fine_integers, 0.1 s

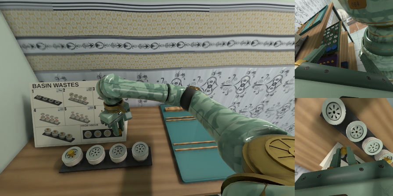R 513 -215 108, -1 0 -100, -24 97 0, 19. L 272 37 -18, -35 -82 -45, -53 57 -63, 110. Base. Head -43 33. Camera 169 -61 505, 61 -57 -54, -68 -73 0
51329,-21516,10778,3832,-31095,-14,1869,27215,3677,-1848,4363,-22282,11548,11000,0,0,0,-7489,5752

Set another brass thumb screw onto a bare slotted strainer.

51609,-18170,10835,10997,-29368,-57,1081,27214,3678,-1847,4362,-22278,11556,11000,1,-6,-2,-7488,5756
